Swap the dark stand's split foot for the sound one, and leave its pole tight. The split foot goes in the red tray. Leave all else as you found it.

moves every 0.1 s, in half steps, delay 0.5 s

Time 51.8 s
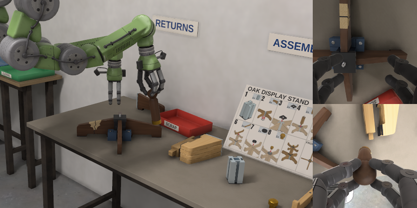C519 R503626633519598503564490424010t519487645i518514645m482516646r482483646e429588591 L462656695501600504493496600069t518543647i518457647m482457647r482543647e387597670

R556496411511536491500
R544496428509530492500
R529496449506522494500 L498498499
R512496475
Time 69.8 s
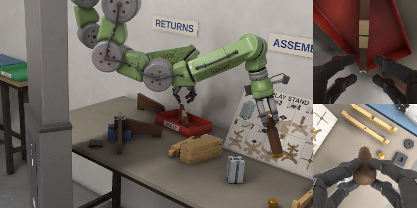C519 R598626568534594497488502401010t519488645i518514645m482516646r482483646e504593575 L540660731498594533401503486030t518524646i518477646m482477646r482523646e470603682

L413498587484454493500e480484555
L413498587483456494500e483478560
L419508581485458495500e484478562
L426520573486462498500
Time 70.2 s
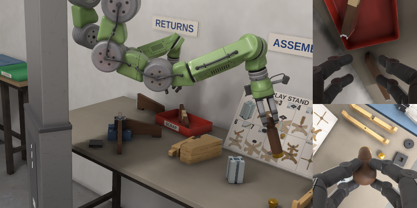C519 R598626568534594497488502401010t519488645i518514645m482516646r482483646e504593575 L521656751498598518413507452037t518527646i518473646m482473646r482527646e462603692

L451532547490474499500
L479540518
L493528502500498500500
L499508497
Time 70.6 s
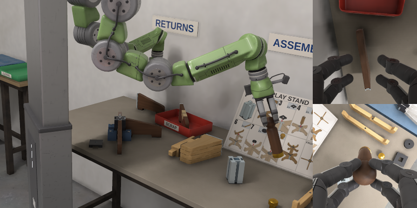C519 R598626568534594497488502401010t519488645i518514645m482516646r482483646e504593575 L503657770500600504434503425037t518527646i518473646m482473646r482527646e457599705

L499498497503500499500
hold
hold
L504520499500502500500
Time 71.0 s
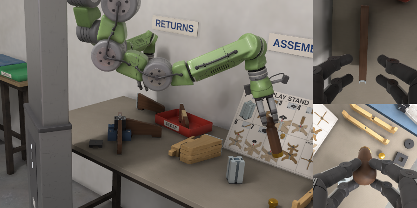C519 R598625568534594497488501401010t519488645i518514645m482516646r482483646e504593575 L496664776500600499443499418037t518527646i518473646m482473646r482527646e456598711

L509544499
L507554498500502500500
L503552499
L500548500
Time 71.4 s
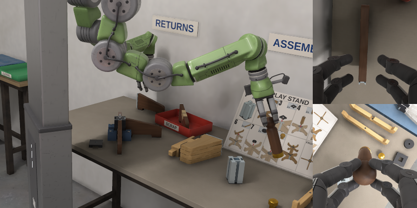C519 R598626568534594497488502401010t519488645i518514645m482516646r482483646e504593575 L496664776501600500443500418037t518527646i518473646m482473646r482527646e456599710

L498540499
L497522497
hold
hold
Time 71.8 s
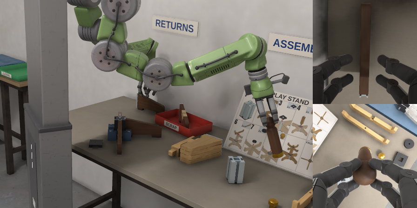C519 R598626568534594497488501401010t519488645i518514645m482516646r482483646e504593575 L498673776500600499442500418037t518527646i518473646m482473646r482527646e457599711

hold
hold
hold
hold
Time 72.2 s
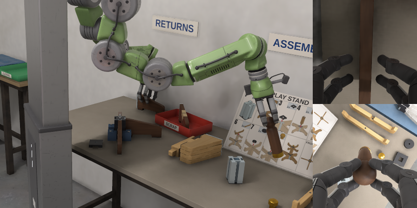C519 R598625568534594497488501401010t519488645i518514645m482516646r482483646e504593575 L498681776500600500442500418037t518527646i518473646m482473646r482527646e458600713

hold
Lt500496500i500504500m500505500r500496500
L499498497
Lt500496500i500504500r500496500
Lt500496500i500504500m500505500r500496500
Lt500496500i500504500m500504500r500496500
Lt500496500i500504500m500504500r500496500
Lt500496500i500504500m500505500r500496500
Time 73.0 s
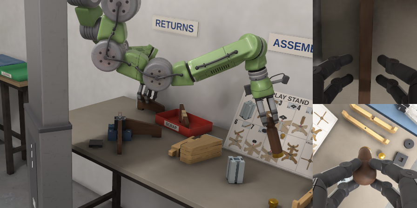C519 R598626568534594497488501401010t519488645i518514645m482516646r482483646e504593575 L498680776500600500442500418036t518526646i518474646m482474646r482526646e458600712

Lt500496500i500504500r500496500
Lt500496500i500504500m500505500r500496500
Lt500496500i500504500m500505500r500496500
Lt500501500i500504500m500499500r500496500
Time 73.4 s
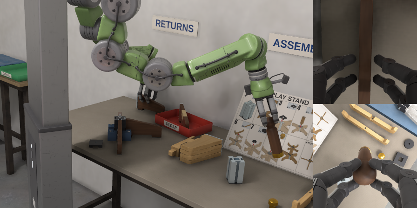C519 R598626568534594497488501401010t519488645i518514645m482516646r482483646e504593575 L498681776500600500442500418024t518520646i518479646m482480646r482521646e458600712

Lt500496498i500506498m500507497r500494498
Lt500485494i500520491m500522490r500480491
Lt500476488i500532482m500534481r500468481
L498484499t500474486i500535479m500537478r500464478
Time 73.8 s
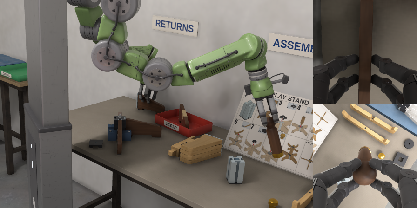C519 R598626568534594497488501401010t519488645i518514645m482516646r482483646e504593575 L498680776500600500442500418016t518516646i518484646m482484647r482516646e458600712

L498456499r500465479
L498424499t500476487
L499396497
L499384485499512502500
L502388463499530502500
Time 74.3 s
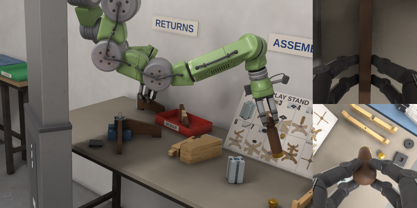C519 R598626568534594497488501401010t519488645i518514645m482516646r482483646e504593575 L498680776500600500442500418012t518514646i518486646m482486646r482514646e458600712

L505414441499546502500
L507452427499558502500
L506482418497566501500
L507494414497570501500
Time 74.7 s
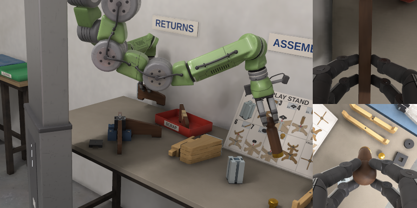C519 R598625568534594497488501401010t519488645i518514645m482516646r482483646e504593575 L498663776501600500441501419011t519513645i518486646m482486646r482514646e457599710

L506496416498570499500
L506496416498570499500
L504496415499570502500
L504496415499570502500
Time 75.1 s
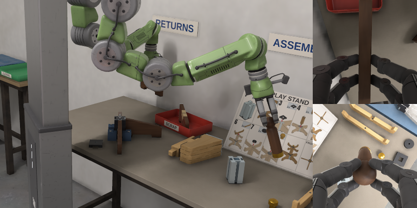C519 R598626568534594497488501401010t519488645i518514645m482516646r482483646e504593575 L499648763500600501416501445011t519513645i518486646m482486646r482514646e455598702

L506496416497570501500
L506496418498568499500
L506496418498568499500
L506496418497568501500
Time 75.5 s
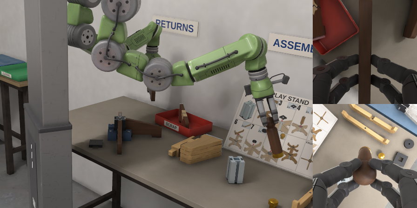C519 R598626568534594497488501401010t519488645i518514645m482516646r482483646e504593575 L501647745500600501400500494011t519513645i518486646m482486646r482514646e450601690

L504496417497568501500
L504496417498568499500
L506496418500568500500
L506496418500568500500
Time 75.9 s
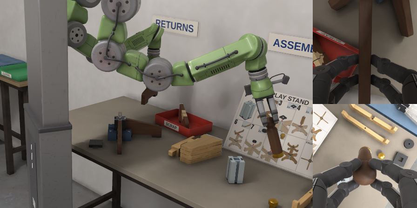C519 R598626568534594497488501401010t519488645i518514645m482516646r482483646e504593575 L502647726500600501411500545011t519513645i518486646m482486646r482514646e445601679

L506496418498568499500
L505496420498566499500
L505494420498566499500
L505496420497566501500
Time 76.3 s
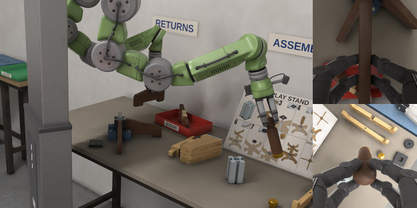C519 R598626568534594497488501401010t519488645i518514645m482516646r482483646e504593575 L504646708500600501445499584011t519513645i518486646m482487646r482514646e439600672

L504496430497558501500
L501498446498546499500
L500498466498528499500
L498496487498510499500
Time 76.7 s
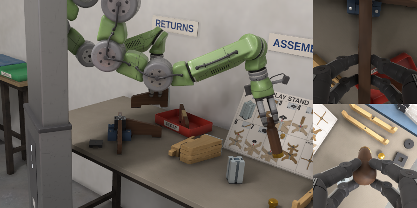C519 R598626568534594497488502401010t519488645i518514645m482516646r482483646e504593575 L505645690500600501493499600011t519513645i518486646m482487646r482514646e433599668

hold
hold
L497500501500500500500
B497500504
